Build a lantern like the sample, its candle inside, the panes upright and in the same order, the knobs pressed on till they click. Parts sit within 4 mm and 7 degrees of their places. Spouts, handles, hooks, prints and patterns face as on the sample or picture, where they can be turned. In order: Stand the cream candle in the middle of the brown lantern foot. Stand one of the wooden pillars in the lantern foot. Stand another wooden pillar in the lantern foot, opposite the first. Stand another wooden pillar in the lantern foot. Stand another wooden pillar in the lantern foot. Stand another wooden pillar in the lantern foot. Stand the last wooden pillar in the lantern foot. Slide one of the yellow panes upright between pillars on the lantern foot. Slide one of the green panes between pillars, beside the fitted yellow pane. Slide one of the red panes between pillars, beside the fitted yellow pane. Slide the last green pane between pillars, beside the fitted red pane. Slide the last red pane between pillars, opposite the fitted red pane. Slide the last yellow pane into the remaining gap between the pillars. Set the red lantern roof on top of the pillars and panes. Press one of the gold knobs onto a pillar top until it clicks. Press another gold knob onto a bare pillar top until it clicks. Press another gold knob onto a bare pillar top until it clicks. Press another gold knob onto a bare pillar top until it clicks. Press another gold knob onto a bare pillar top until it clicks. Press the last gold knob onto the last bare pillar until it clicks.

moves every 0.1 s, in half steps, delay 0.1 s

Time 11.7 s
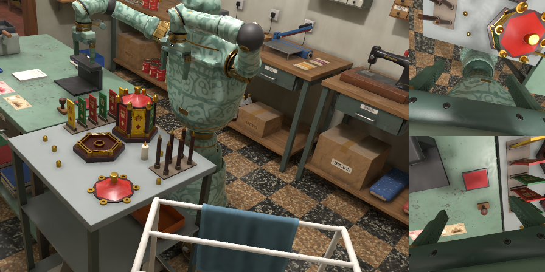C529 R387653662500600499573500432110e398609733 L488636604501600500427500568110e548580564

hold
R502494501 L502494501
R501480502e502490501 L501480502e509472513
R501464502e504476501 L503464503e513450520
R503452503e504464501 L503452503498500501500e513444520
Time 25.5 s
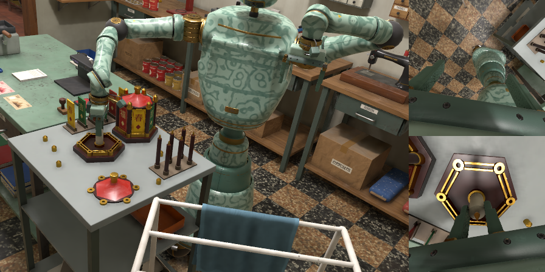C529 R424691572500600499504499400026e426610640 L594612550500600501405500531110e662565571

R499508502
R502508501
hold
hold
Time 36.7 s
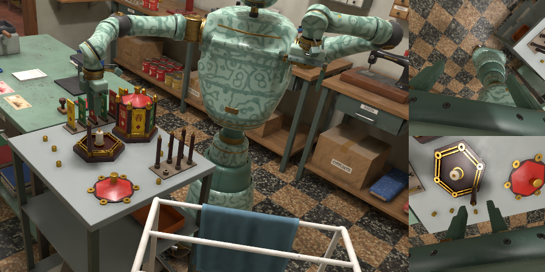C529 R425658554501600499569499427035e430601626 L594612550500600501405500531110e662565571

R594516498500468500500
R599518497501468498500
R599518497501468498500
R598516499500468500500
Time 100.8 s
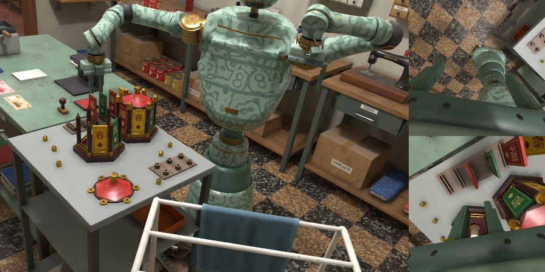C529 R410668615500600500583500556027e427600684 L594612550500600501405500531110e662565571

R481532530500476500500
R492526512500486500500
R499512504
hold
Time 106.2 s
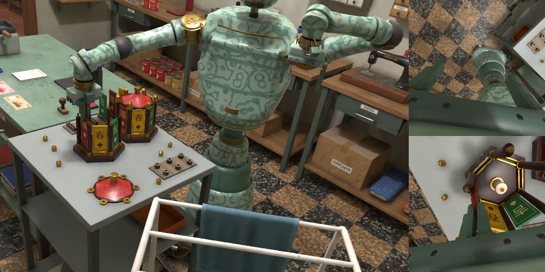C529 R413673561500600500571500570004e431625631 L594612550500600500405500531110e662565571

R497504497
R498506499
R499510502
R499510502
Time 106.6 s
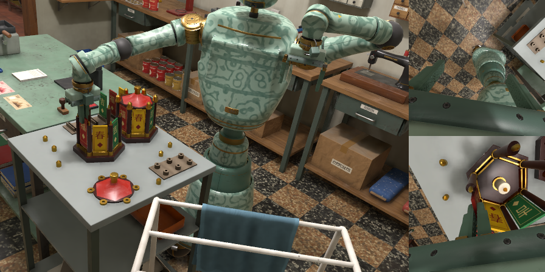C529 R412675561500600500571500570004e432626630 L594612550500600500405500531110e662565571

R500510500
R500510500
R501510502
R501510502
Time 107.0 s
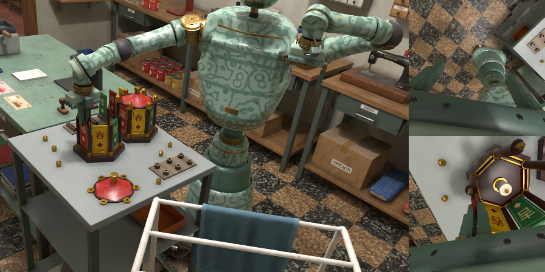C529 R412677561500600500571500570004e432627630 L594612550500600500405500531110e662565571

R500510500
hold
hold
hold
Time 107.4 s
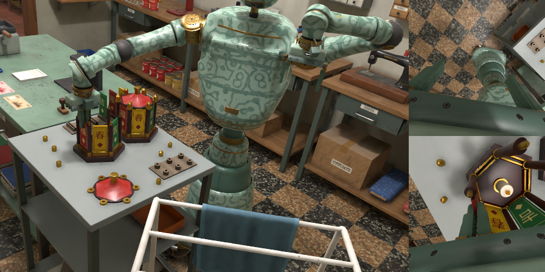C529 R412679561500600500571500570004e433628630 L594612550500600500405500531110e662565571

R500502500500500500523
hold
hold
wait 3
R501488502
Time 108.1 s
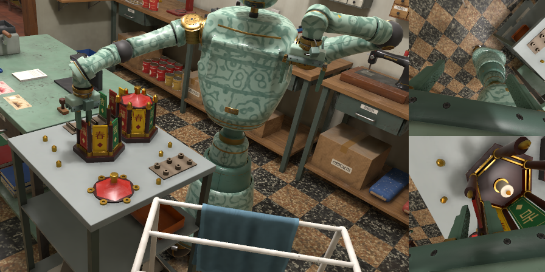C529 R412679560500600500571500570027e433628630 L594612550500600501405500531110e662565571

R501474502
R499462502
R499452502
R501448513
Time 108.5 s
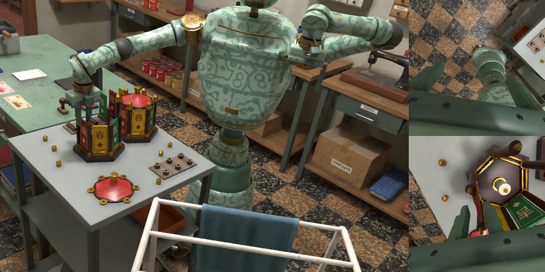C529 R412675561500600500571500570027e432626630 L594612550500600500405500531110e662565571

R500446531
R501458554
R500482579
R500500596
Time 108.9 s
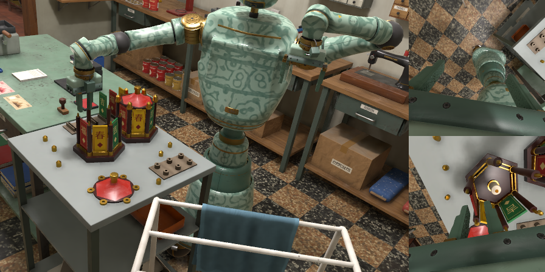C529 R412664567500600500571500570027e428621637 L594612550500600501405500531110e662565571

R502506602
R502508602
R502510602
R502510602
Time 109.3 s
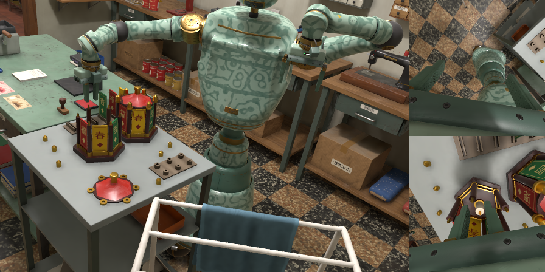C529 R413665589499600500571501570027e424615660 L594612550500600501405500531110e662565571

R502508602501498498500
R502508602
R502508604
R502512596
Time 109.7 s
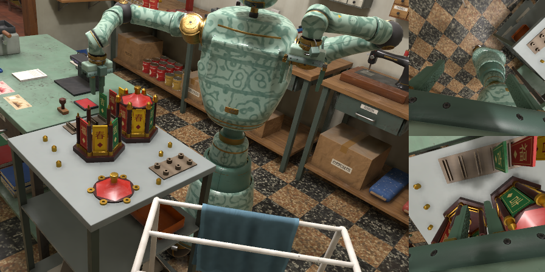C529 R413667611499600500571501571027e427598681 L594612550500600501405500531110e662565571

R502522590e532450555
R501528569e523472536
R500532537
R500526515
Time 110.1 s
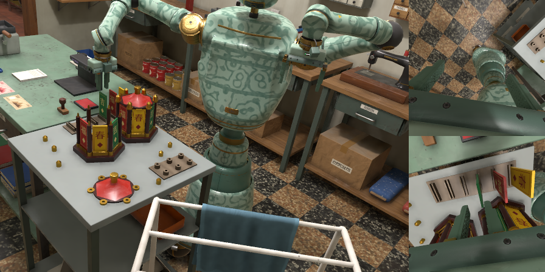C529 R414671630499600499571501571027e433586693 L594612550500600501405500531110e662565571

hold
hold
hold
hold
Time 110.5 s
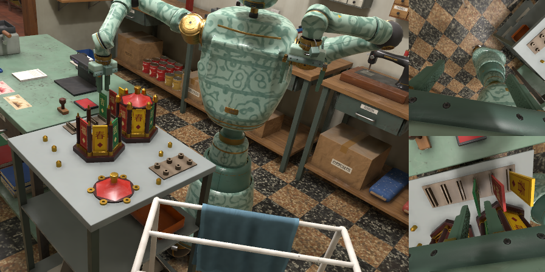C529 R414675631500600500571500571027e433586693 L594612550500600500405500531110e662565571

R500516500
R500532500
R500538500
R500534500
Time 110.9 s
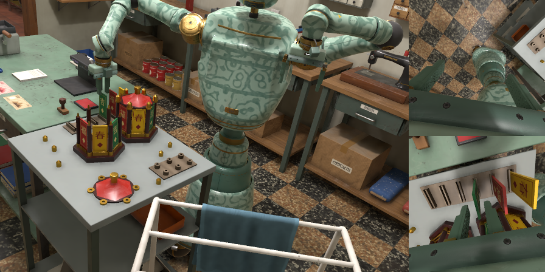C529 R414679631500600500571500571027e432588691 L594612550500600500405500531110e662565571

R500518500
R501504502
R501500502
R500500500500500500473
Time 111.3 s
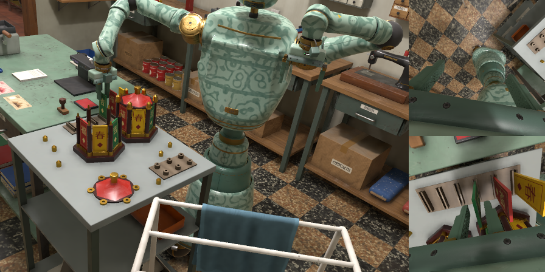C529 R414683631500600500571500571027e431589690 L594612550500600500405500531110e662565571

hold
R500498500
hold
R502496501
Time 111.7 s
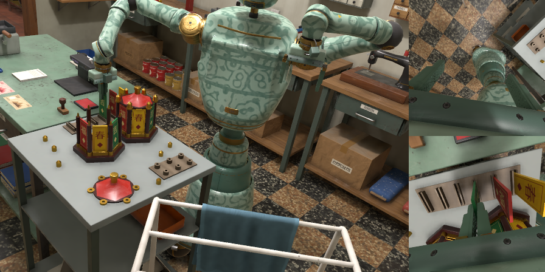C529 R414683631500600500571500571004e431590690 L594612550500600500405500531110e662565571

R502484501
R500470500
R498466499500504500500
R493470494500510500500
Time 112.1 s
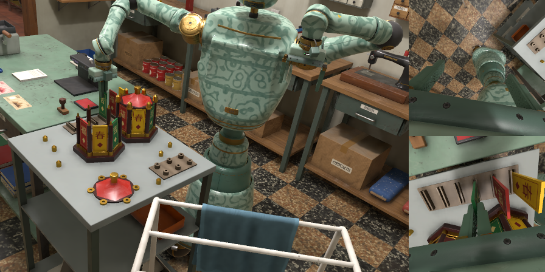C529 R414680631500600500571500571004e432588691 L594612550500600501405500531110e662565571

R482470476500520500500
R469472456500528500500
R462480443500532500500
R457486438500534500500
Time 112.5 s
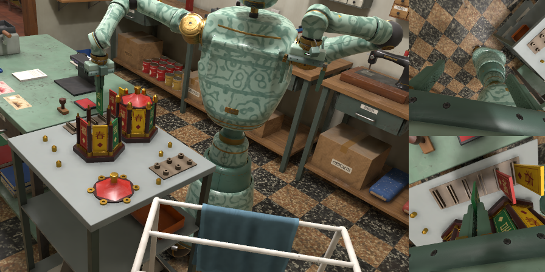C529 R410673626500600500580500560004e431589689 L594612550500600500405500531110e662565571

R455492437500534500500
R456496436499536502500
R459498432499536502500
R464496429499534502500
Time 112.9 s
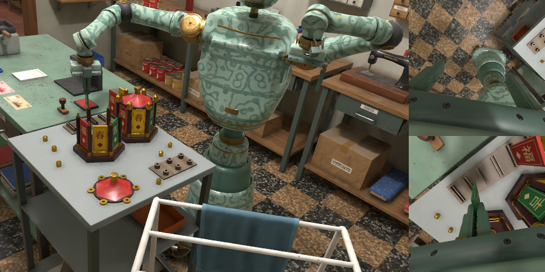C529 R399671611501600500594499533004e425606675 L594612550500600500405500531110e662565571

R473496426499534502500
R486496425499534502500e498546420
R501496430499532502500
R516496438499530504500
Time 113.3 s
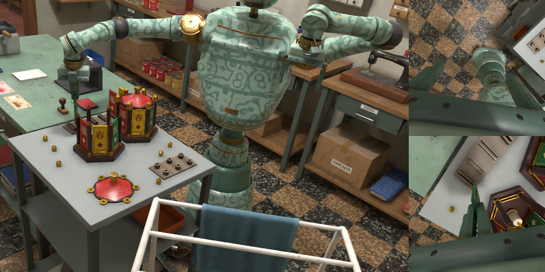C529 R394671597502600500599498510004e424616662 L594612550500600500405500531110e662565571

R521496456499522502500
R519496470499516502500
R526500468500518500500
R537504458500524500500
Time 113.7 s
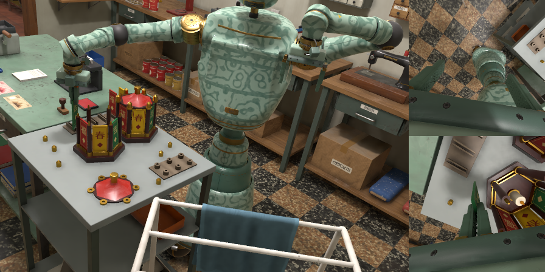C529 R397670586500600500600500492004e425619653 L594612550500600500405500531110e662565571

R534510462500524500500
R525514472500518500500
R512510487498510499500
hold
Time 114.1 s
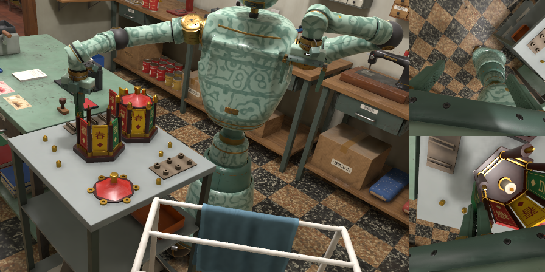C529 R404672578500600500597500476004e426621647 L594612550500600501405500531110e662565571

hold
hold
hold
R504500499502500501500
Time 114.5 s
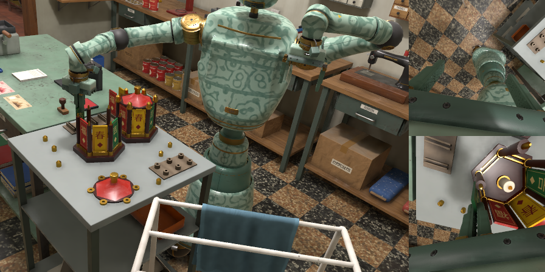C529 R405673577501600499597499474004e426621647 L594612550500600500405500531110e662565571

R509500498502502501500
R511500499
R511500499
R509502498
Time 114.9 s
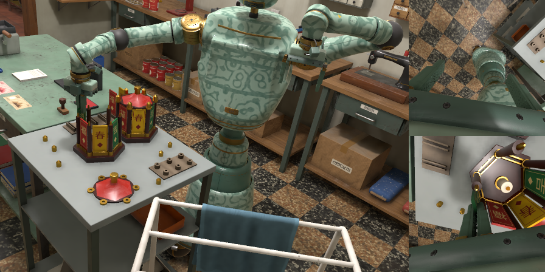C529 R406673577500600500596500473004e426622646 L594612550500600501405500531110e662565571

R509504498
R506504500
R504504499
R502508501
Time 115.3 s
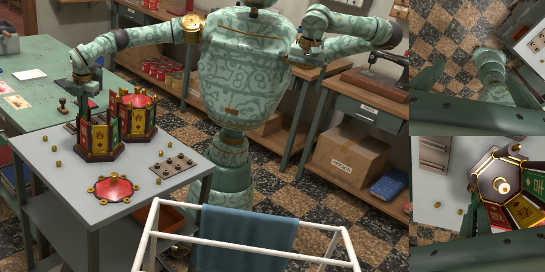C529 R408674576500600500596500473004e426622646 L594612550500600501405500531110e662565571

R502510501
R500510500
R500508500
R499510502
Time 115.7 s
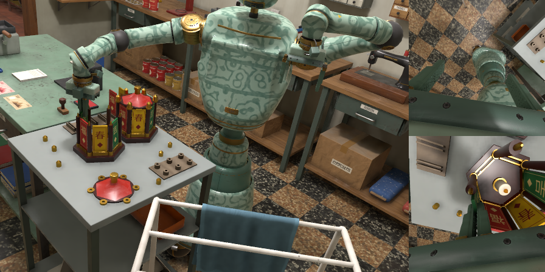C529 R408676576500600500596500473004e426623646 L594612550500600500405500531110e662565571

R501510502
R502510501
R500508500
R500504500
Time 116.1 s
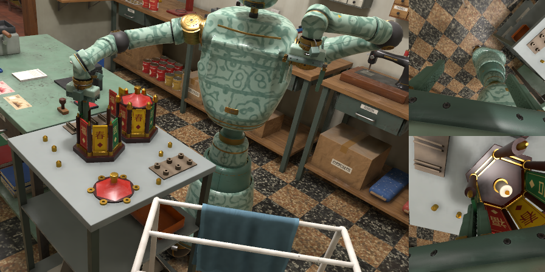C529 R408679576500600500596500473004e427624646 L594612550500600500405500531110e662565571

hold
hold
R500502500500500500523
hold
hold
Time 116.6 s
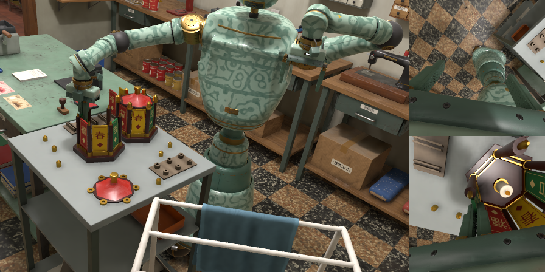C529 R408679576500600500596500473015e427624646 L594612550500600500405500531110e662565571

hold
R501488502
R501474502
R499460502500496500500
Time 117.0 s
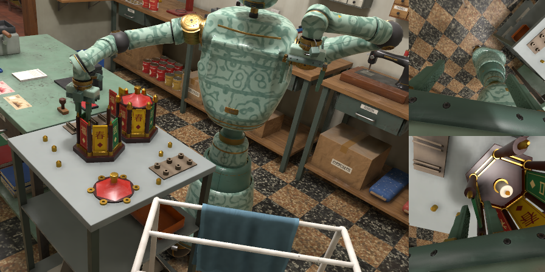C529 R408679576500600500596500473027e427624646 L594612550500600501405500531110e662565571

R499450502500490500500
R503446513500484500500
R509450536500476500500
R511464557500470500500
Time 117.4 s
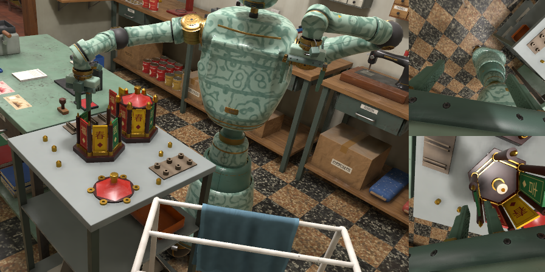C529 R408668577500600500598500480027e425620648 L594612550500600501405500531110e662565571

R515488573501466498500
R518506582501464498500
R520512585501464498500
R519512586502464499500
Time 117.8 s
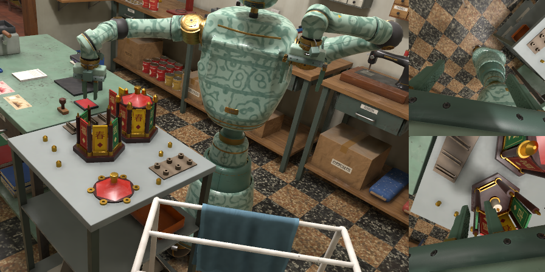C529 R412665592500600500600500505027e424613664 L594612550500600501405500531110e662565571

R520512585502464499500
R520512585501466498500
R517512586500466500500
R517512586500464500500
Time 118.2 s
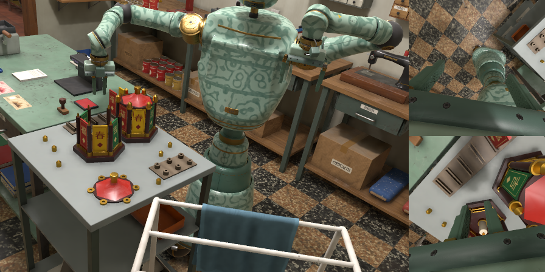C529 R416667611500600500595500532027e427599681 L594612550500600501405500531110e662565571

R519512586501464498500e533446559
R520512583501466498500e536458558
R517514580501466498500
R514518566501470498500
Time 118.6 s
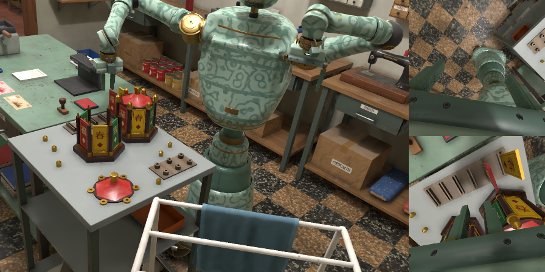C529 R420670629499600500582501557027e434586694 L594612550500600501405500531110e662565571

R512522547500476500500
R506518524500486500500
R502508509
hold
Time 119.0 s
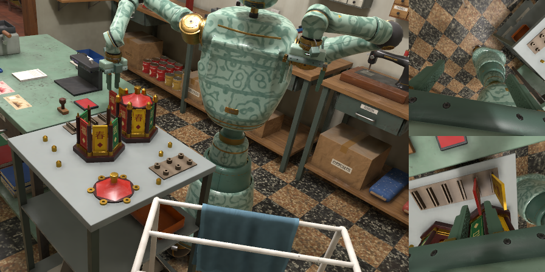C529 R423675640500600500571501570027e439582700 L594612550500600500405500531110e662565571

R500500500500500500500
hold
hold
hold
R499514502
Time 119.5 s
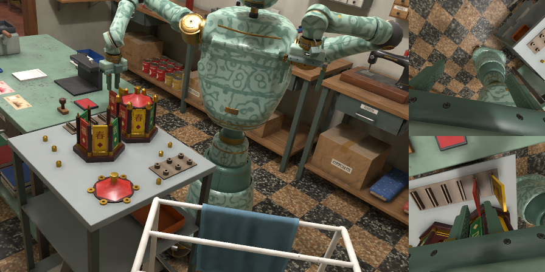C529 R423675640500600500571500571027e439582700 L594612550500600500405500531110e662565571

R499530502
R500536500
R500534500
R502520501
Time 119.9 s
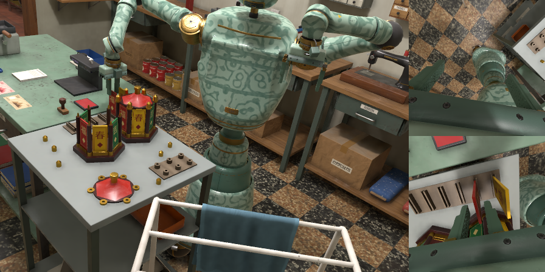C529 R422681640500600500571500571027e437585698 L594612550500600500405500531110e662565571

hold
hold
R500500500500500500473
hold
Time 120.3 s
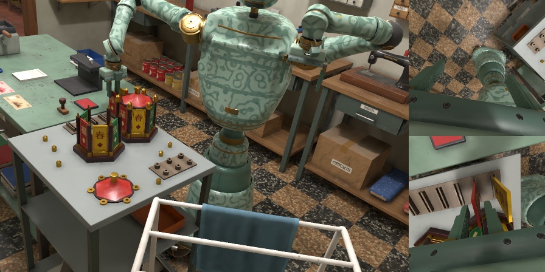C529 R423683640500600500571500571027e436586697 L594612550500600500405500531110e662565571

hold
R499498502
R499496502
R500482500
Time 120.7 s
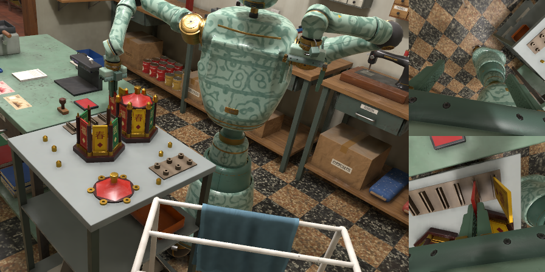C529 R423683640500600500571500571004e436586697 L594612550500600500405500531110e662565571

R500464500
R502446501e517482519
R502430499e523478523
R501412496e525472522
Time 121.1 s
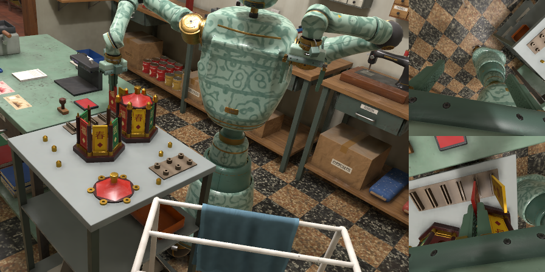C529 R423674640500600500571501571004e438583700 L594612550500600500405500531110e662565571

R503400488
R507398475
R511402462
R515410446
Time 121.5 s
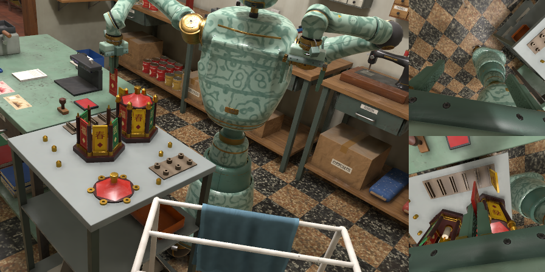C529 R424652636499600500571501571004e443576703 L594612550500600500405500531110e662565571

R519420433
R520434421
R523444411
R527456406
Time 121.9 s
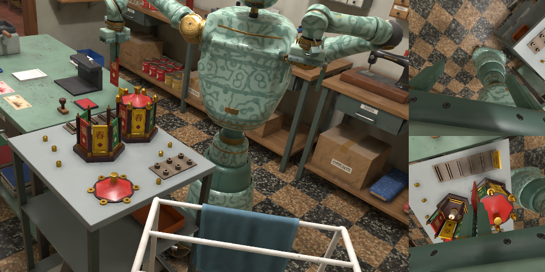C529 R428635621500600500571500571004e439572694 L594612550500600500405500531110e662565571

R528464402
R526478399
R528498400
R527534412
